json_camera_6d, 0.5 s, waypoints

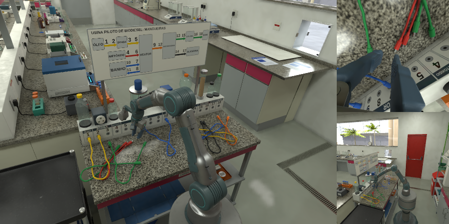R -214 139 1364, -20 72 67, -84 -47 26, 26. Base. Camera 962, 4 -83 -55
{"arm": {"position": [-0.214, 0.139, 1.364], "rotation": [-0.502, 0.512, -0.697, -0.842, -0.473, 0.259], "gripper": 0.026}, "base": [0.000, 0.000, 0.000]}

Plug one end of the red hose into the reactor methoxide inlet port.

{"arm": {"position": [-0.243, 0.147, 1.357], "rotation": [-0.606, 0.470, -0.642, -0.769, -0.551, 0.323], "gripper": 0.026}, "base": [0.000, 0.000, 0.000]}
